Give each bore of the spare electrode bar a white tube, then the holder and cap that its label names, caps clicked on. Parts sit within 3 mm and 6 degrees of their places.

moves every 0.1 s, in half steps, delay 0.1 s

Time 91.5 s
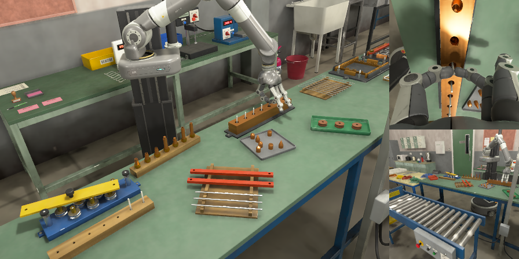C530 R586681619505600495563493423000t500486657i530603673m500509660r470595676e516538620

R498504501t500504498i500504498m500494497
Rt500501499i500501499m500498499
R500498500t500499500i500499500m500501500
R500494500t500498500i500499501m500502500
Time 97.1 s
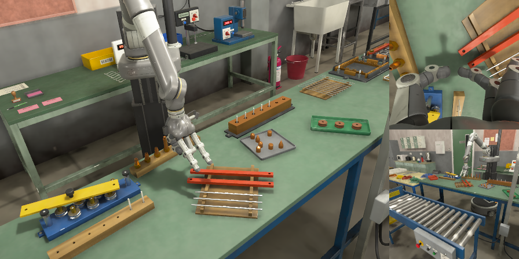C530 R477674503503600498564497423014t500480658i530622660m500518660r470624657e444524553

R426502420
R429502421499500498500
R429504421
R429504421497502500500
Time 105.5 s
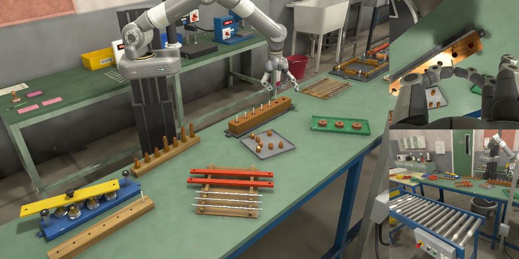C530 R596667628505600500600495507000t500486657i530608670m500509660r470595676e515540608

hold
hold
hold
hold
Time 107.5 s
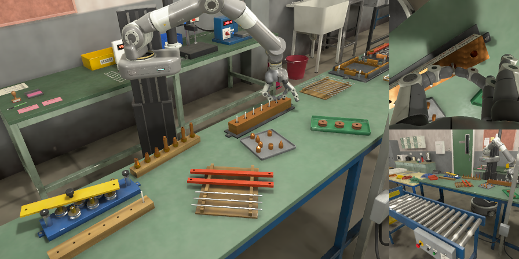C530 R597681629508600501599492508004t500485658i530608670m500512660r470595676e519548609

R497462500499500508500t500505500i500516487m500496500r500530481
R493470498498500514500t500505500
R486486498497500517500t500505500m500495500
Rt500504500i500508493m500497500
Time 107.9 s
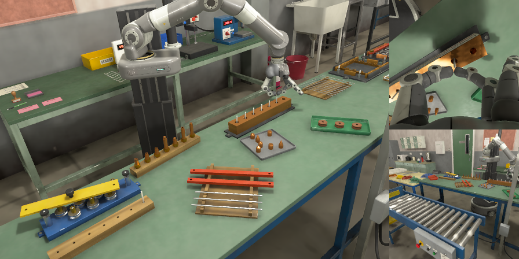C530 R596674629500600500600500508000t500487658i530618663m500509660r470621660e518546609

R497504500t500504500
R500512500t500501499i500504497m500496498r500500499
R502518499t500501499i500499501m500495498r500496503
R503522500i500496503r500495504e505518494
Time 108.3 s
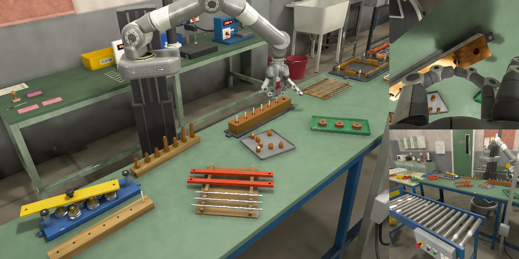C530 R595676629498600500600502508000t500488658i530623659m500508661r470622660e519548610

R501520502i500495504m500496498r500498502
R497518500r500501499
Rt500501499i500495503m500499500
Ri500495503m500499501r500501499
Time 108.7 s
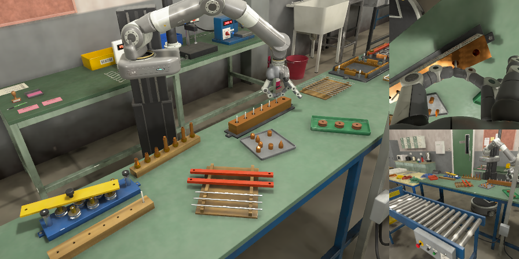C530 R596677629498600500600502508000t500488657i530618663m500506658r470615665e520550610

Rt500501500i500495504
R496512498i500497503m500500502
R494504499t500501500i500497502
R494496499t500500501i500499500
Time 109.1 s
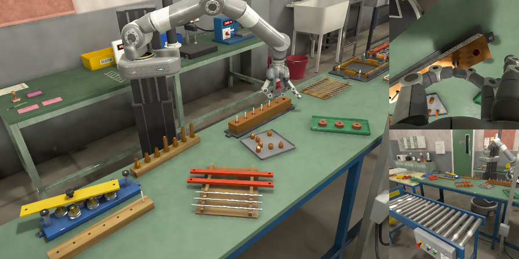C530 R596678629498600500600502508000t500487657i530612667m500506657r470613667e520550609

R497488500t500499500i500501499m500500501
R497482500i500500499r500505496
R497478500t500498500i500503498m500502500
R496478498t500495501i500509494m500508501r500509492
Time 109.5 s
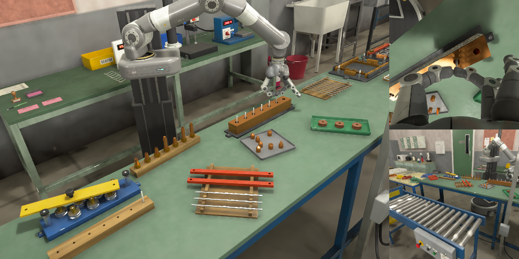C530 R595675629498600500600502508000t500486657i530611667m500507659r470614666e519548609

R488484487t500493501i500511492m500511501r500509492
R473494470i500509492r500509492
R455500449
R439500431i500503497r500507494
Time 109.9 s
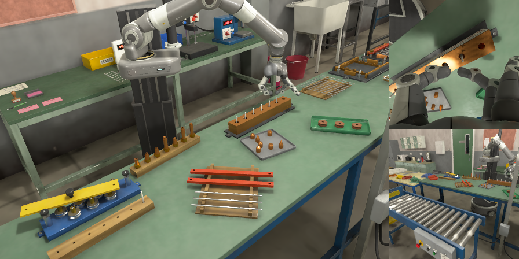C530 R591672624498600500600502508014t500480658i530620661m500518660r470618663e516544607

R429500423i500503497r500506494
R426500420t500501500i500503497r500503497
R426500420t500501500i500506495m500499500r500505496
R428500419500500500500r500503497
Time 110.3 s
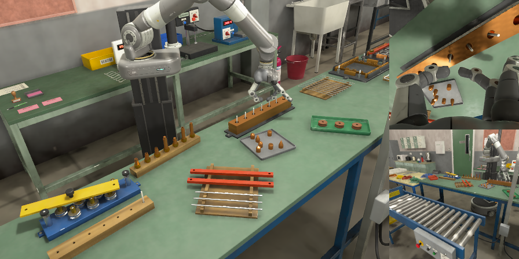C530 R577672609498600500600502508016t500479658i530618663m500519660r470620661e508535596

R429500421i500507493
R426500420500500500500i500503497r500505496
R426500420i500502498r500505496
R428500419500502500500
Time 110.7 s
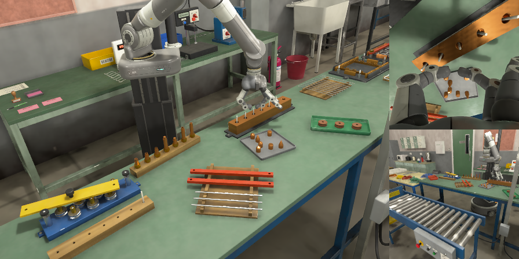C530 R559672589499600500600501508014t500480658i530622660m500518660r470620661e498528586

R428502419i500504496r500503497
R427502422502500499500
R427502422
R428500419499500498500i500503497r500501499
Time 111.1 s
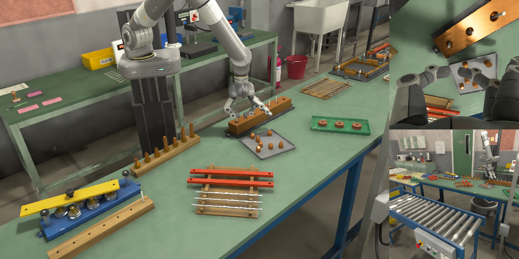C530 R544673573500600500600500508014t500480658i530622660m500518660r470624658e486523577

R429500421
R427500422500500500500
R426500420i500503497
R426502420
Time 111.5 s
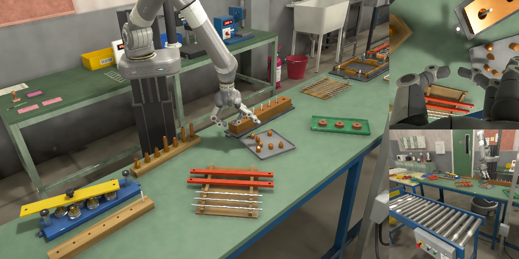C530 R526673553501600500600499508014t500480658i530621660m500518660r470624657e474521568

R426502420499500498500
R429502421i500503497
R428500419
R428500419502502499500e428512463
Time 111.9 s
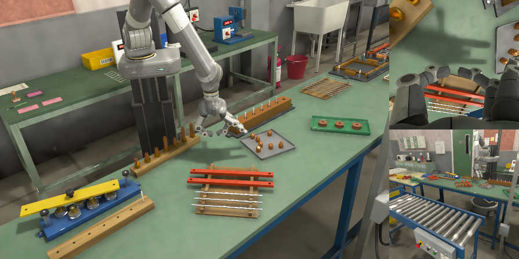C530 R509673535502600500600498508014t500480658i530620662m500518660r470624657e461521560

R427502422i500503497e427514465
R426502420499500498500
R427502422i500503497
R427502422499500498500i500503497
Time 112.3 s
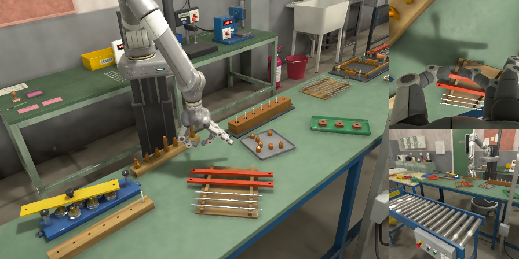C530 R495673520503600500600497508014t500480658i530618663m500518660r470624657e445524553

R428502419
R428502419
R429502421502500499500
R429502421500500497500i500506495
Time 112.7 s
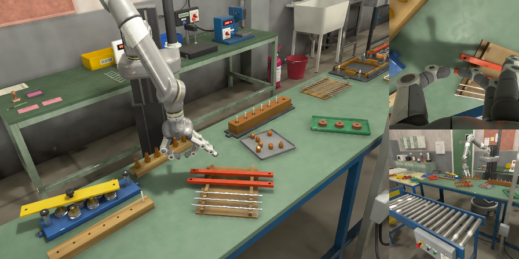C530 R477674500504600501600496508014t500480658i530616665m500518660r470624657e432529548

R426504420
R426504420
R429504421i500505496
R430504422i500505496
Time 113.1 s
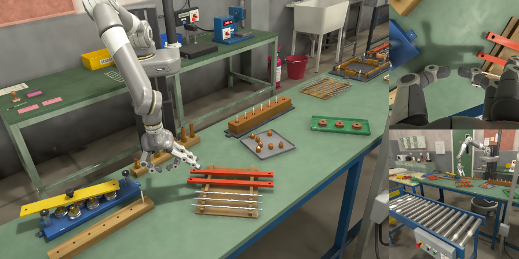C530 R462675484506600501599494508014t500480658i530618663m500518660r470624657e420537544

R433504426i500505496
R436506430i500504496
R452508448
R469508468i500503497
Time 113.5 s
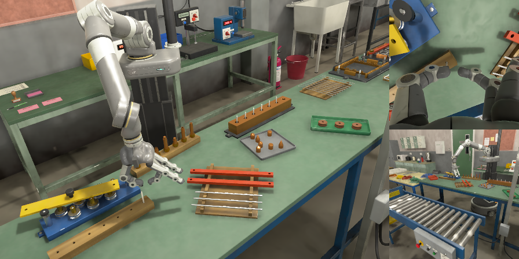C530 R445676466506600501599494508014t500480658i530622660m500518660r470624657e414547540

R487504485i500505496
hold
Ri500503497
hold
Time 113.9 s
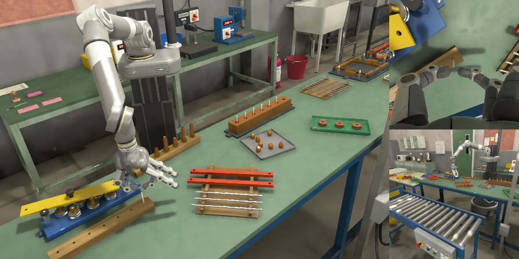C530 R443677463506600501600494508014t500480658i530625657m500518660r470624657e413551539

R500502500
R500514500
R502528499
R502532499
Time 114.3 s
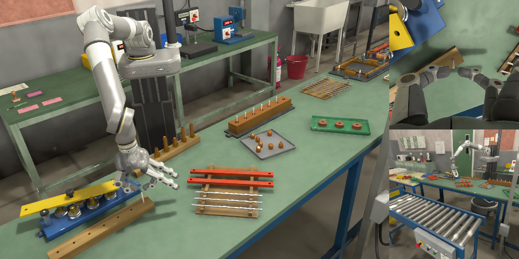C530 R443679463505600501600494508014t500480658i530625656m500518660r470624657e413551539

R500528500499500498500t500504500m500496500
R498518501t500505500m500495500
Rt500505500m500495500
R500500500t500504500m500495500
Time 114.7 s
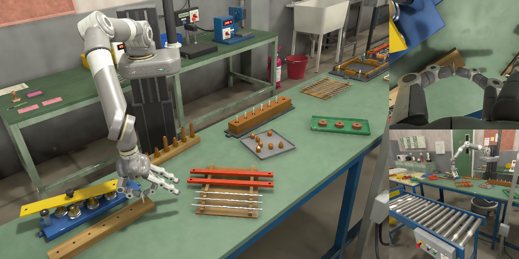C530 R443684463506600500599494508009t500482658i530625656m500515660r470624657e413555537

Rt500504500m500495500
Rt500504500m500495500
Rt500500499i500498501m500497498r500499501
Rt500502497i500493506m500494495r500493506
Rt500504496i500493506m500491494
